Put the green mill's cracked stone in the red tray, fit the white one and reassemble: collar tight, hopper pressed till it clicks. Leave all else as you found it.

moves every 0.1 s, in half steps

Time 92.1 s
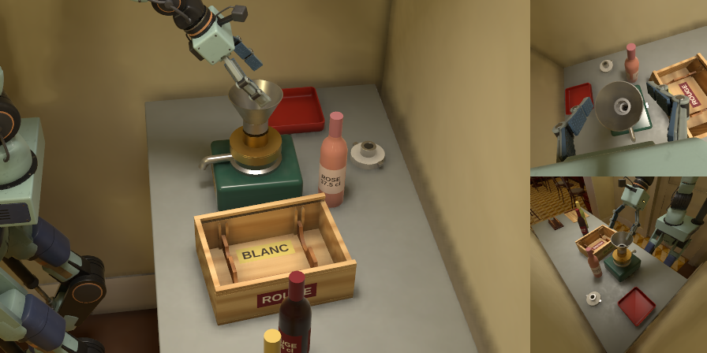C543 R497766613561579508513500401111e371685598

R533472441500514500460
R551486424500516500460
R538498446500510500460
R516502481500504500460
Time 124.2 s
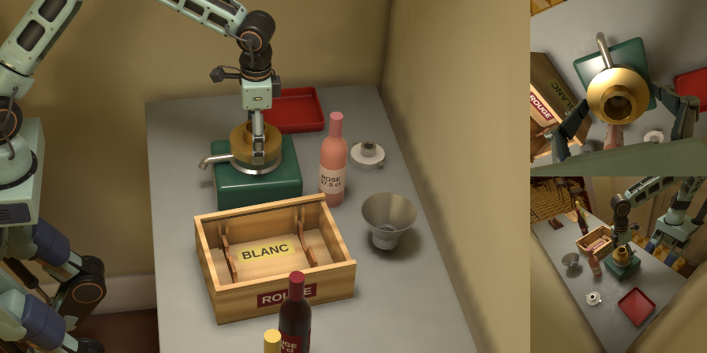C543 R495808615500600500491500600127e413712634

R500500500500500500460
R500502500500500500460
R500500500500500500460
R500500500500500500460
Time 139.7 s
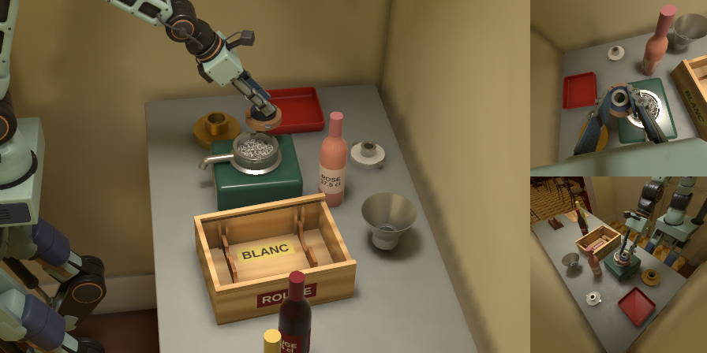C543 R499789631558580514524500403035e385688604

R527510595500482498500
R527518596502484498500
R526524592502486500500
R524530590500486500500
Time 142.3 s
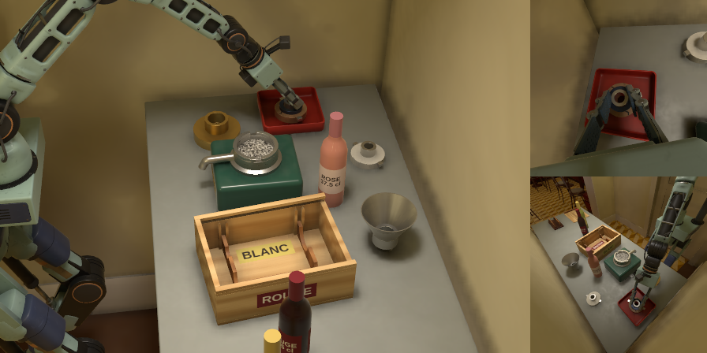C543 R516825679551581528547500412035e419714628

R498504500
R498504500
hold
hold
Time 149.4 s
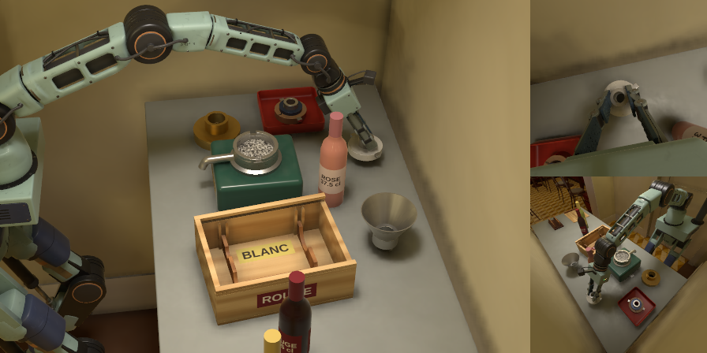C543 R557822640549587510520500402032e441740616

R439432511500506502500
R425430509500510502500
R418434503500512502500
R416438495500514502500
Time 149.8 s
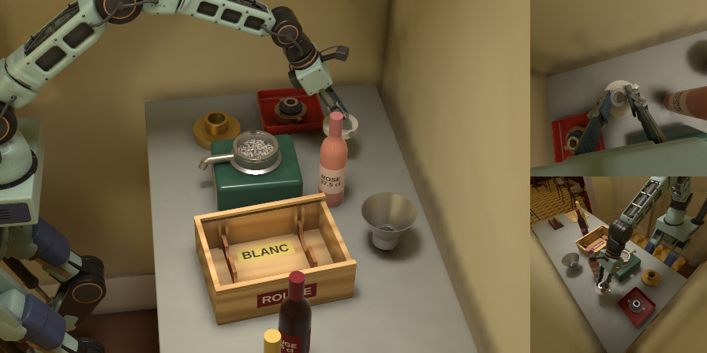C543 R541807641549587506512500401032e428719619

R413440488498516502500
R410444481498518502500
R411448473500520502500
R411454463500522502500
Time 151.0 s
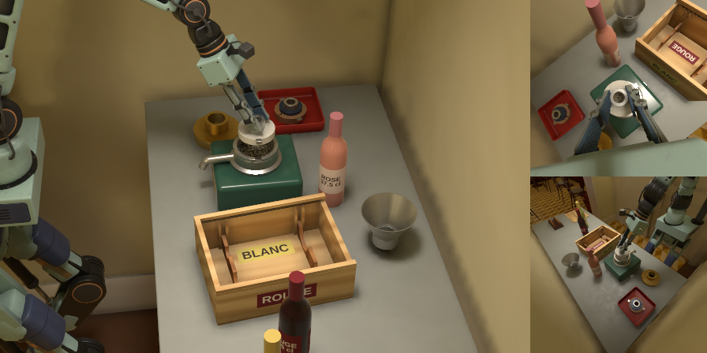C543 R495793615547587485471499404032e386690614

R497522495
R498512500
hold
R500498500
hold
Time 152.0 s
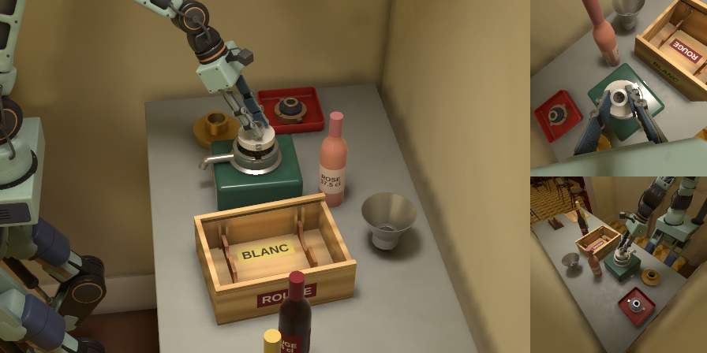C543 R495796615549586486472501404032e387690614

R497508495504496489500
R496508497503498484500
R496506501503498486500
R495506503501500492500
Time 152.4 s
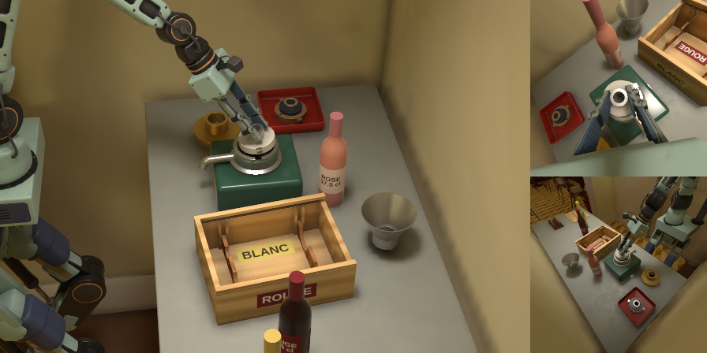C543 R494798615558581489474506404032e384689614

R498506500
R496506499
R494502499
R494500499
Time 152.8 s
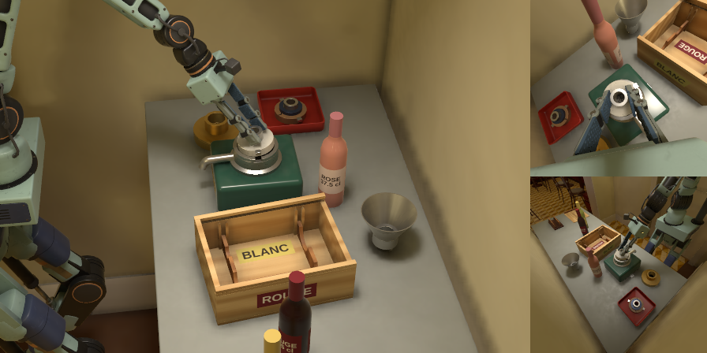C543 R494799615558581489473506404032e384689616

R496502499
R498504500499500504500
R502504500499500508500
R502504500498500510500
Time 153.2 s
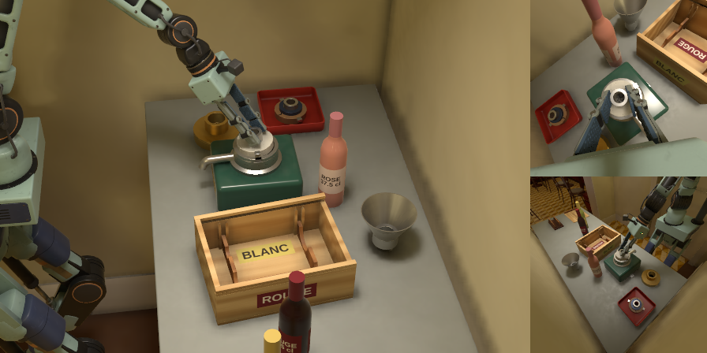C543 R494800615554583488473504404032e385690615

R504504499499500508500
R504504499498502510500
R506504501500504510500
R504506501501502508500
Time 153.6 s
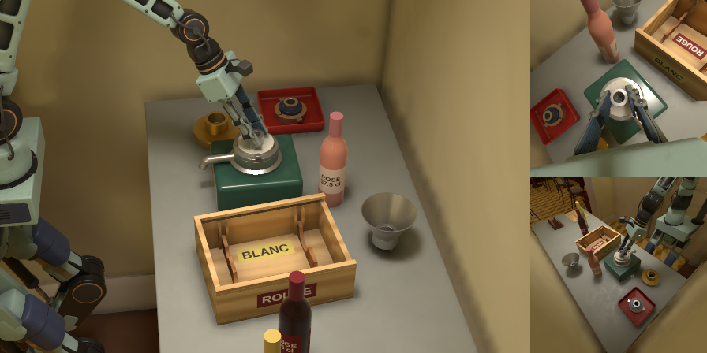C543 R495802615548587487471501404032e389691615

R502504500499500506500
R500502500500498502500
R500502500500496500500
R500502500500494500500
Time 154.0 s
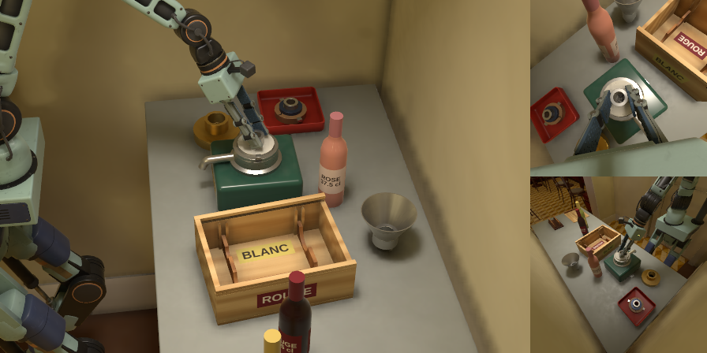C543 R495802615546588488473501404032e390691615

R500502500498494502500
R502498500498498500500
R502498500500502498500
R502498500500504498500
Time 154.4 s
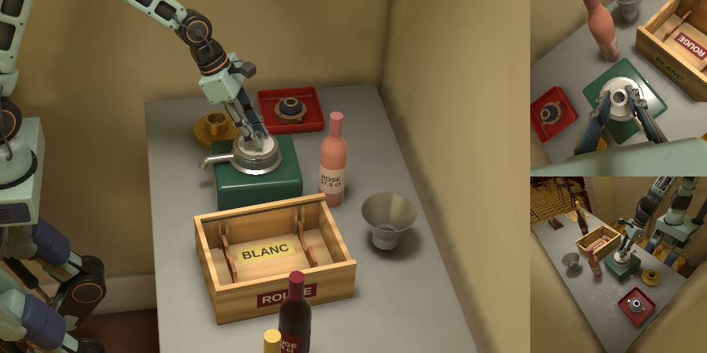C543 R495802615546588487473500404032e391692615

R500498500500504500500
R502500500500502500500
R502502500500498498500
R502506500
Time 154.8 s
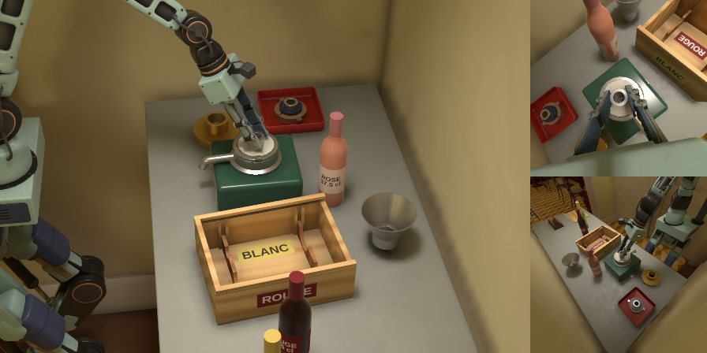C543 R495803615547588487473500404032e391692615

R500506500500500500500
hold
R500502500
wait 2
R500498500500500500500
hold
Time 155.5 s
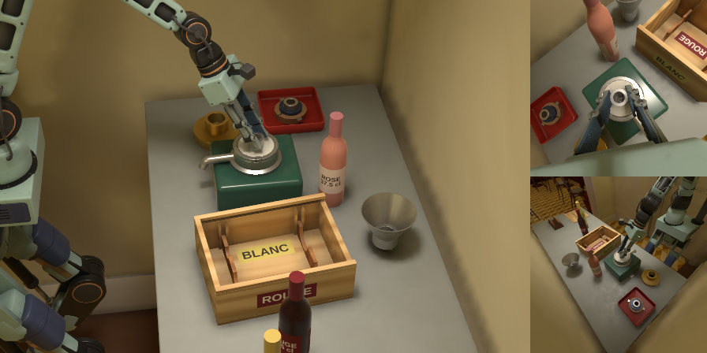C543 R495803615547587487473500404032e391692615

hold
hold
R500500500500500500540
R500500500500500500540
R500500500500500500540
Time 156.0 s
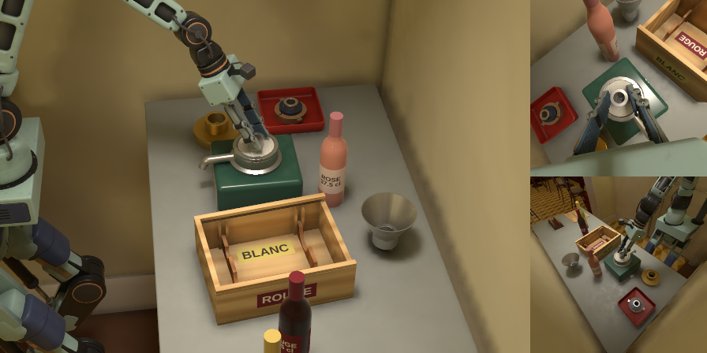C543 R495803615547588487473500404043e391692615

R500502500500500500537
hold
hold
R500498500
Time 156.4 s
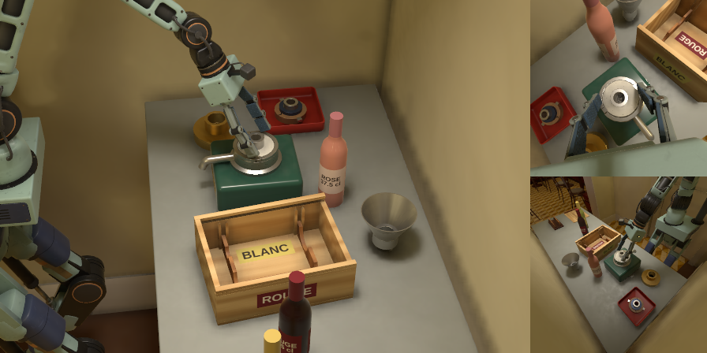C543 R495804615547588487473500404080e391692615

R500490500
R500478500500500502500
R502468502
R502462509500498500500
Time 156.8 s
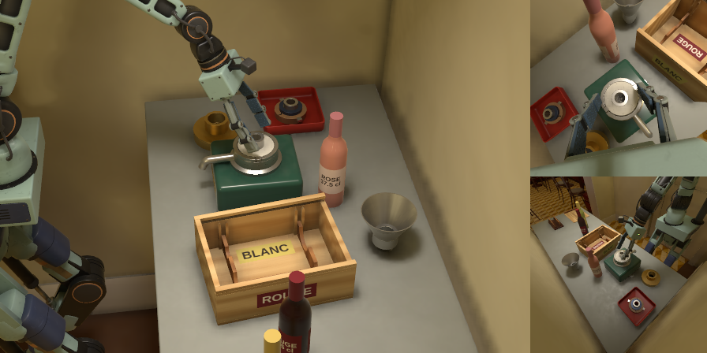C543 R495799615546588487473500404080e390691614

R507464530500490498500
R512470555500480498500
R522480579500472498500
R523490596500468498500
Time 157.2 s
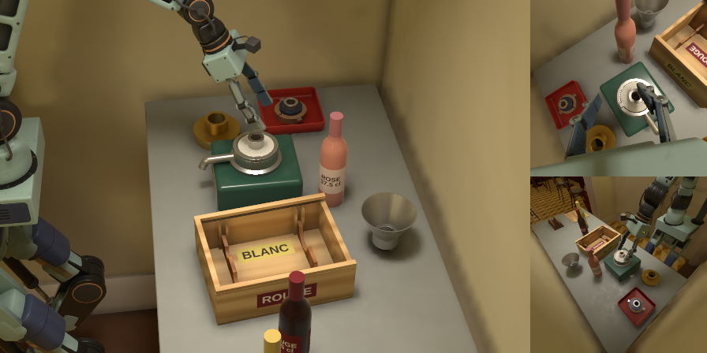C543 R498793626548587494487500401080e389691613

R525504598500466498500
R525514598503464496500
R523522594503464494500
R523530596503464494500
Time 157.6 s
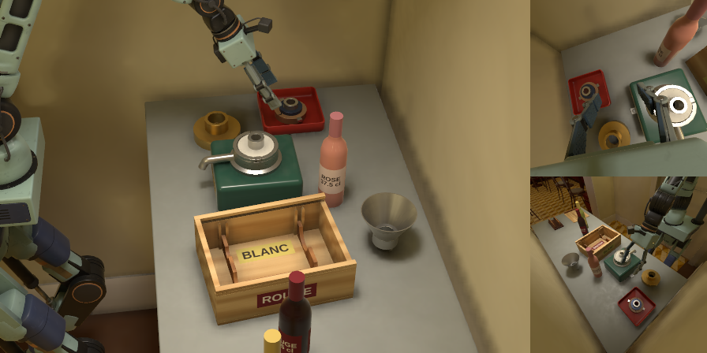C543 R503795648550586507513501401080e395694617

R523538594501464494500
R524546592501466494500
R523554586503470494500
R522560579503474494500
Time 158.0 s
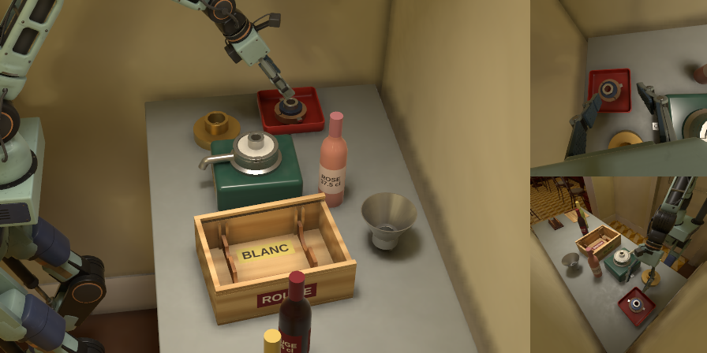C543 R509805668550584520538500408080e406701621

R518556558503482494500
R513550541503488496500
R512540521502494498500
R509532508
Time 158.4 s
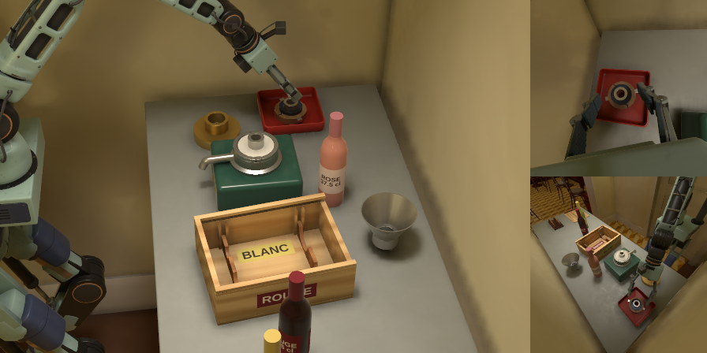C543 R512816678549583526547500412080e414708624

R504516501
hold
R500500500
hold
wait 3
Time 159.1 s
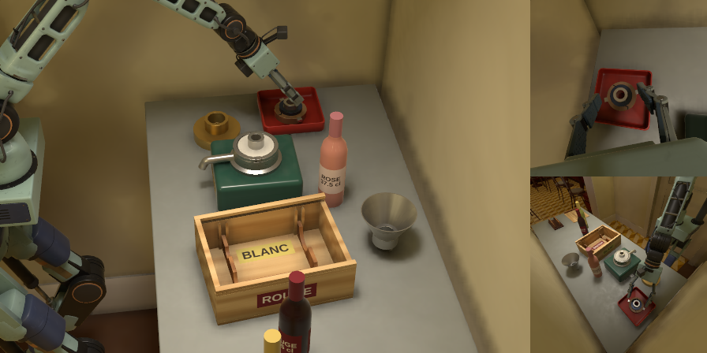C543 R513818678550583527547500412080e416710625

R502512500
R506526503
R509538504
R509540506
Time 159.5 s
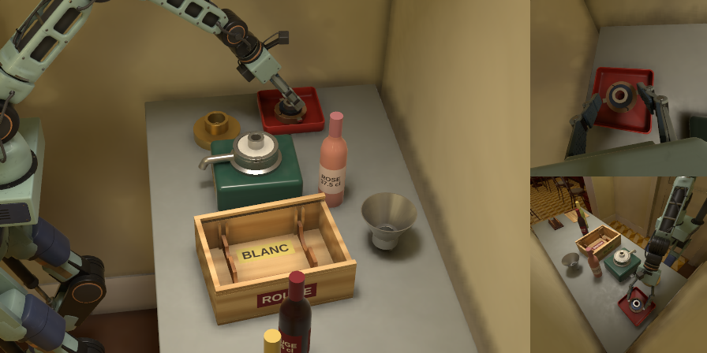C543 R514823679549583527547500412080e418712626

R509536504
R508526503
R504514501
hold
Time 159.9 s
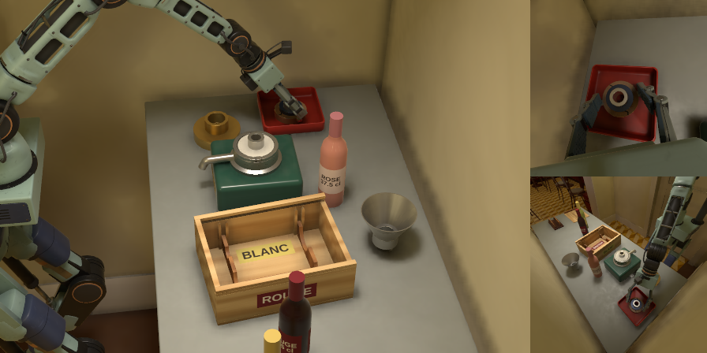C543 R516829679549583527547500412080e421716628

hold
R500498500498498500460
R500500500498498500460
R500500500500500500460
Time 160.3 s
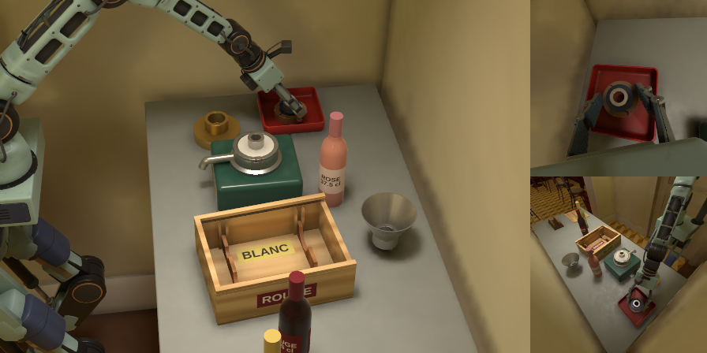C543 R515829679549583527548499412068e421716628

R500500500500500500460
R500500498500500500460
R500502500500500500490
R500502500500500500490
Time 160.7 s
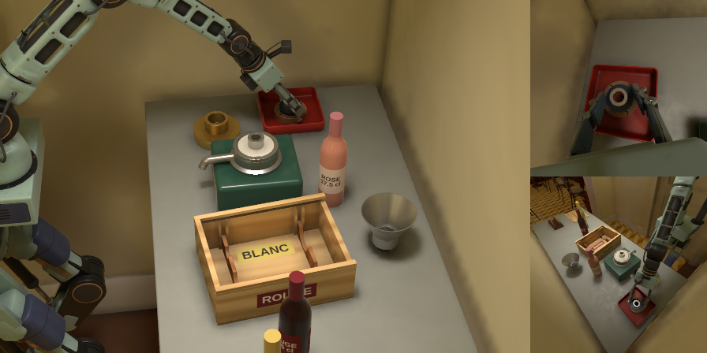C543 R515829679550583527548500412057e421716628

R500502500500500500490
hold
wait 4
R500490500
R500476500
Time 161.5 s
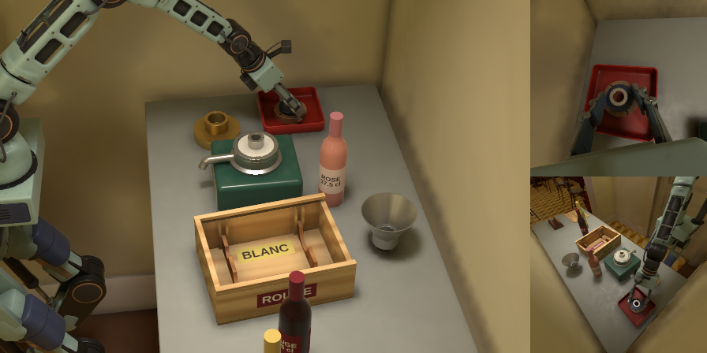C543 R515828679549583527548500412056e421716628

R502462500
R499452496500502500500
R494440477497504504500
R486432453497506508500
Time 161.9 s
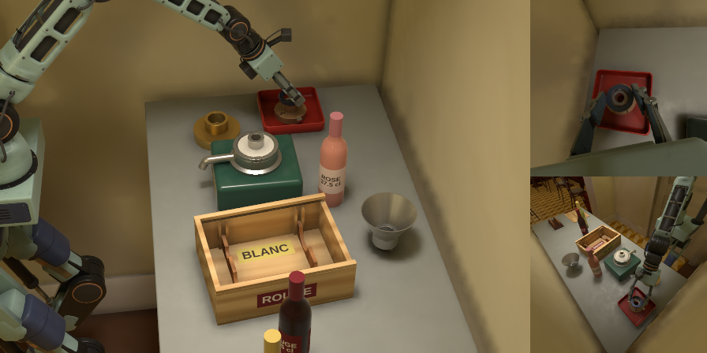C543 R515818677549583525547499411056e417711625

R481432429496508511500
R477438414494510513500
R474446408493512515500
R473452405493514515500
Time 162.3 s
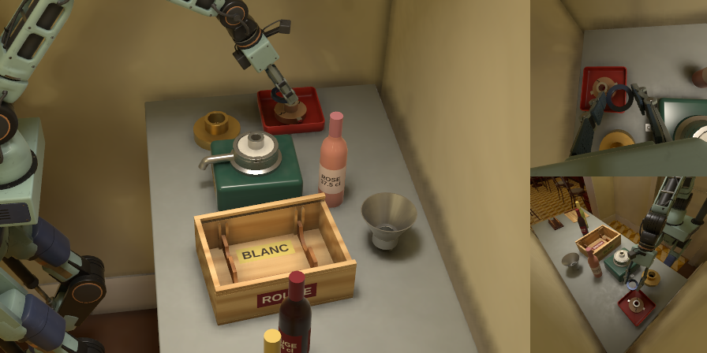C543 R510805659543588518540500408056e409701615

R473456402493516517500
R472458399493516517500
R472462399495516517500
R470466397495518517500
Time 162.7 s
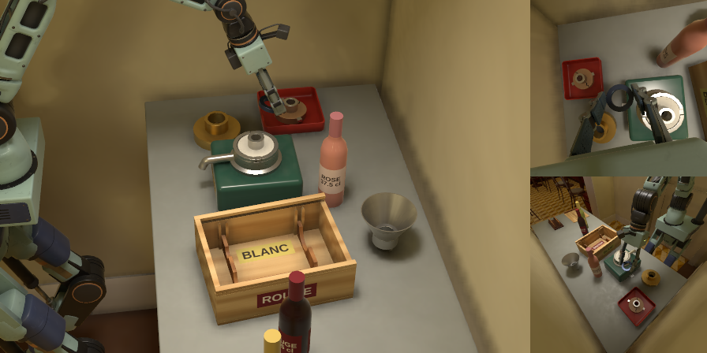C543 R503795638533594510528500404056e403696608

R473472402495518515500
R474478408496516511500
R481492427497514508500
R487504451499510506500
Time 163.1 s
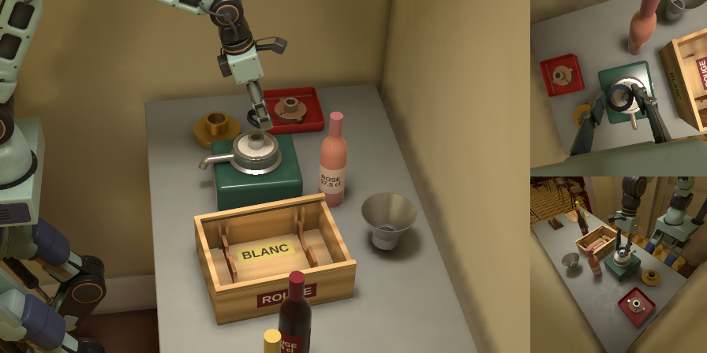C543 R498791618526596505517500401056e398693603

R493518474
R498522491
R500514500
hold
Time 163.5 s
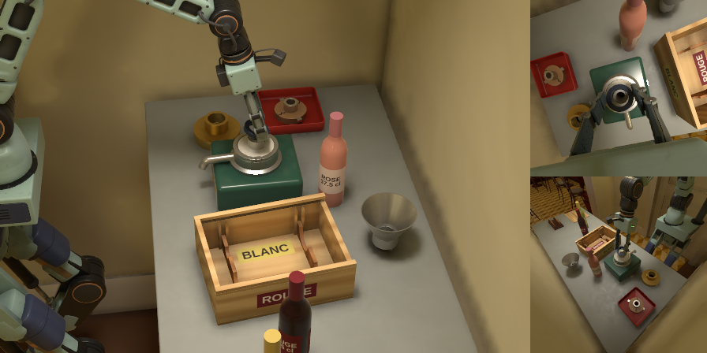C543 R497795615525597504515500401056e399693602

R500500500
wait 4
R502500500
R504504501
R504508501500502502500
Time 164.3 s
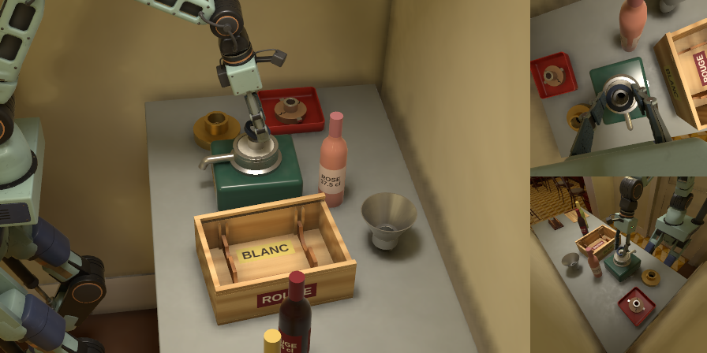C543 R497795615524597504515500401056e400694602

R502510500
R500510500500500500500
R498508500
R498506500
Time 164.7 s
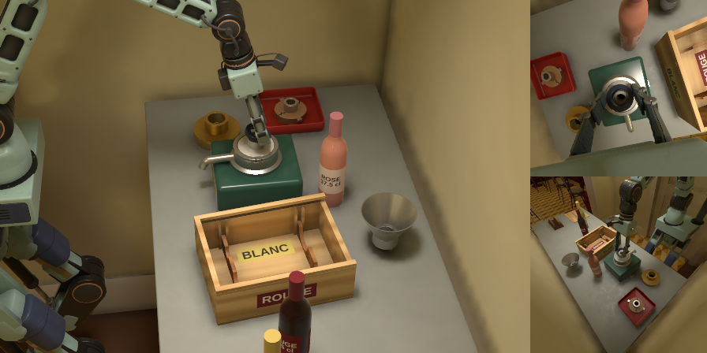C543 R497797615524597503514500401056e401694603

R496504499
R494502499
R492500499
R492498499501500496500
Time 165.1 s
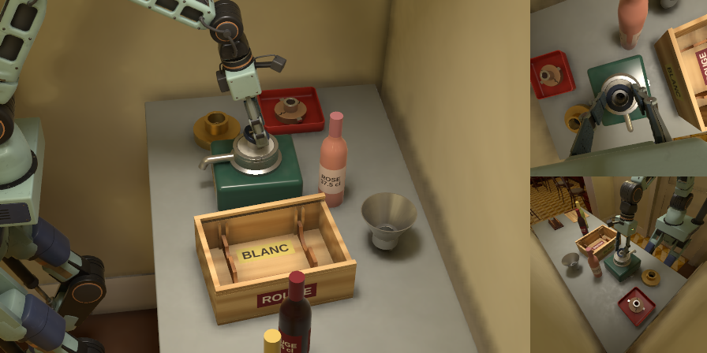C543 R496798615524597504514500401056e400694603

R492500499502500488500
R492500499501500482500
R492500501502500480500
R492502501504500480500
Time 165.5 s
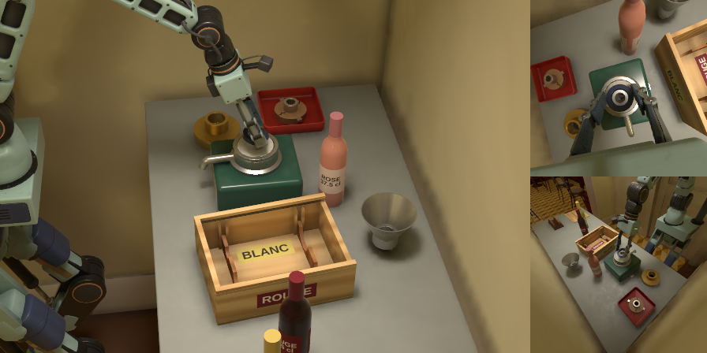C543 R495798615537593505514500401056e394691602

R494502499504500480500
R496504499503500482500
R498508500503500482500
R498508500501500484500
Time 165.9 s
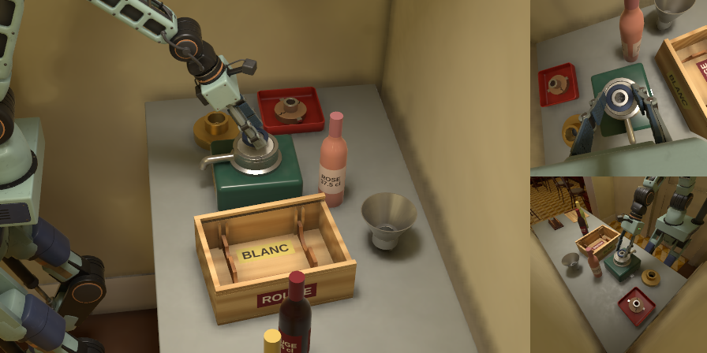C543 R495800615551586507514500401056e388689600

R498508500500500490500
R498510500501500494500
R500510500
R500510500
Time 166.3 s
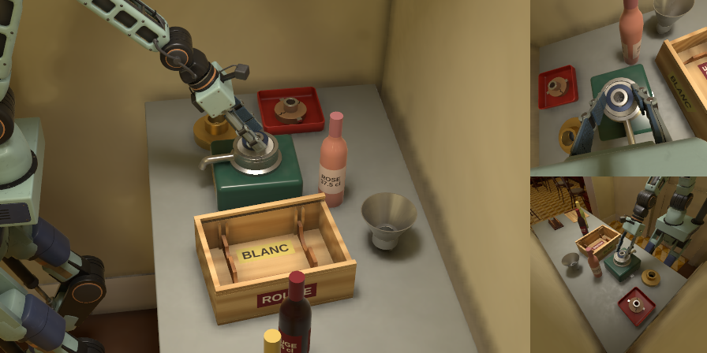C543 R494802615556583508514500401056e388689600

R500510500
R500510500
hold
hold
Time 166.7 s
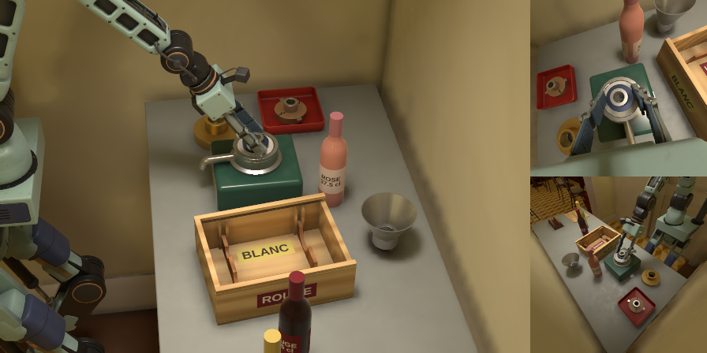C543 R494804615556583508514500401056e389689601

R498500500500500500540
R498500500500500500540
R500500500500500500540
R502502500500500500540
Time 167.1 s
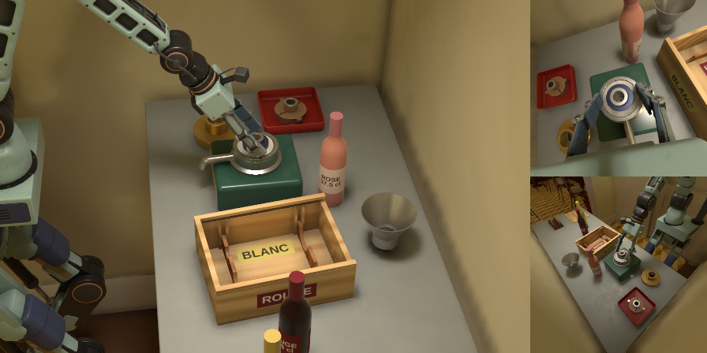C543 R494804615556583508514500401081e389689601

R500500500500500500540
R500500500500500500540
R500500500500500500529
hold
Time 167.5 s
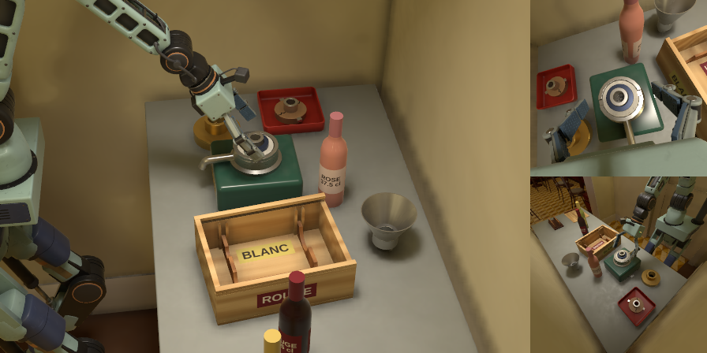C543 R494804615556583508514500401136e389689601

hold
hold
R500498500
R500488500
R500476500
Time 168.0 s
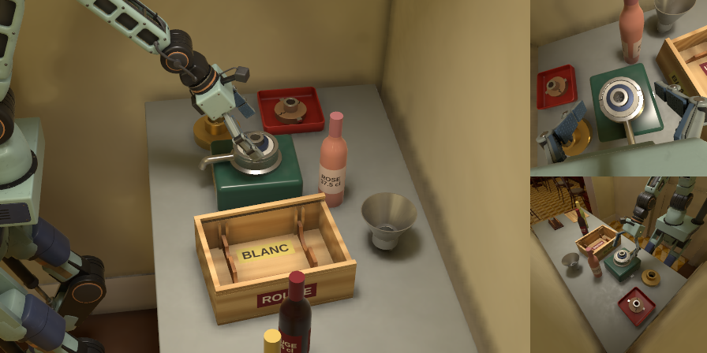C543 R494803615556583508514500401137e389689601

R498466500500498502500
R499460504
R492464519495490503500
R481476539491480506500
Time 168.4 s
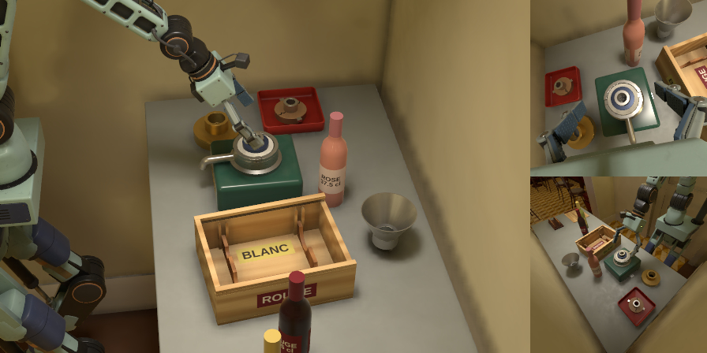C543 R493795616554584508518499402137e384687600

R468490561485466514500
R456504581478450520500
R453516591473438524500
R452526595473432526500
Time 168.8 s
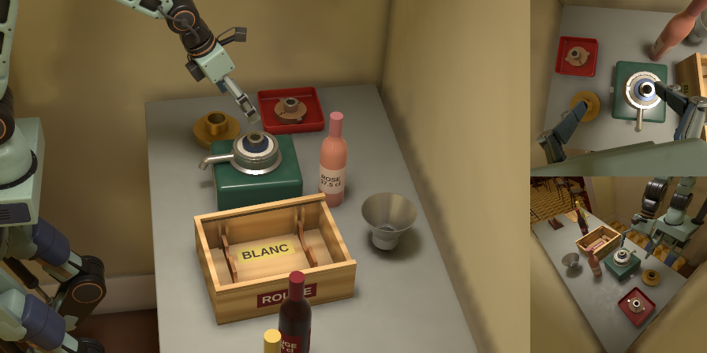C543 R485795633539592511551488415137e385688602

R450536593473426527500
R453546587475428528500
R457560579478430529500
R465574567483438525500
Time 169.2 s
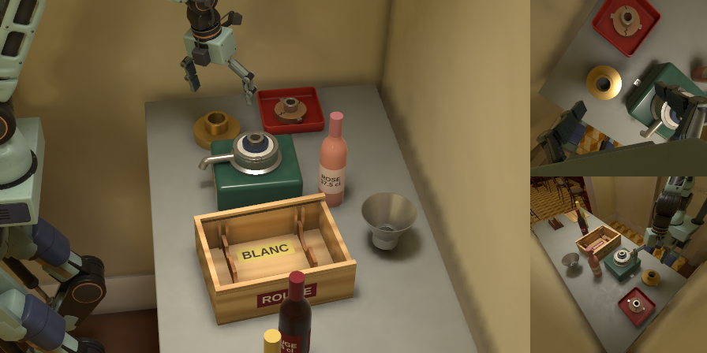C543 R475805652513599506590490457137e399694609

R475584546486450522500
R485584526491466515500
R492564509497482508500
R498540502
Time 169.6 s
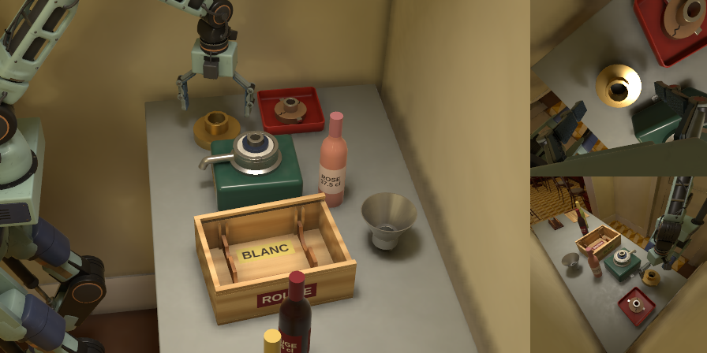C543 R471822659500600500599500485137e412704616

R500520500
hold
hold
hold
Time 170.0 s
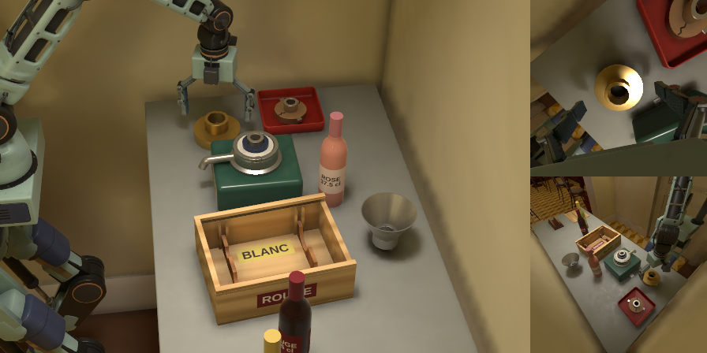C543 R471825659500600500599500485137e413705616

R500500500
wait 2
R500510500
R502524500
R502540500
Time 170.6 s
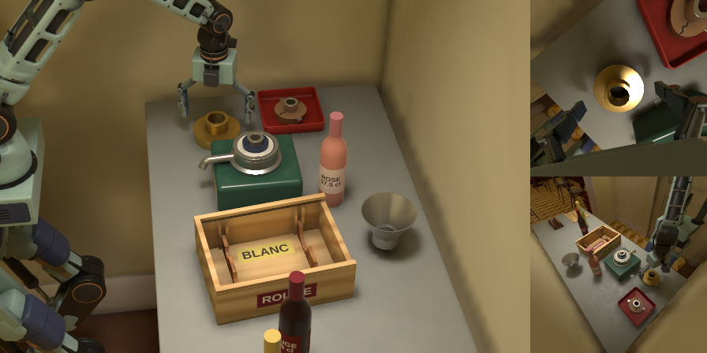C543 R471827659500600500599500485137e414706617

R500548500
R500540500
R500528500
R498514500
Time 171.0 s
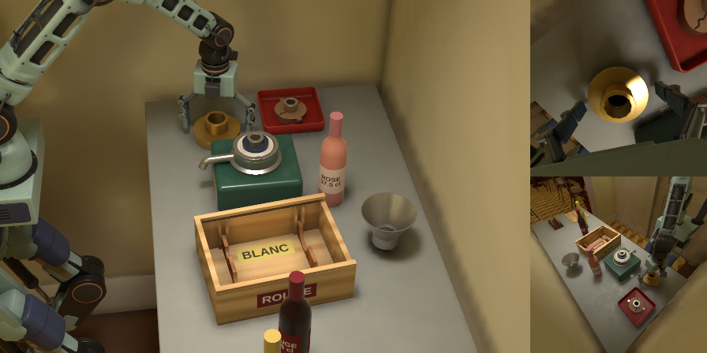C543 R471836659500600500599500485137e418709619

R498506500
hold
hold
R500500500500500502460
R500500500500500502460
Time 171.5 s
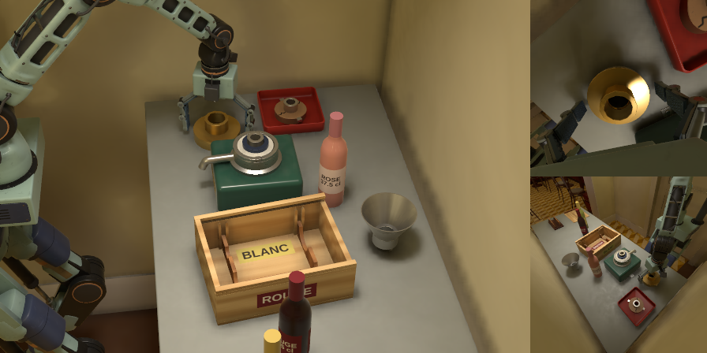C543 R471837659500600500599500485137e418710619

R500500500500500500460
R500498500500500500460
R500498500500500500460
R502500500500500500490
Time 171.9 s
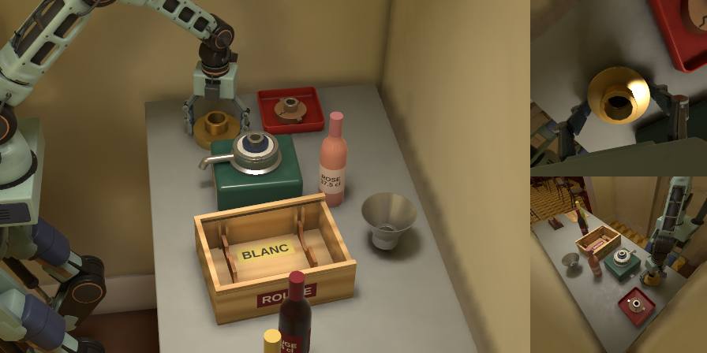C543 R471837659500600500599500485113e418710619

R502500500500500500490
R500500500500500500490
hold
hold
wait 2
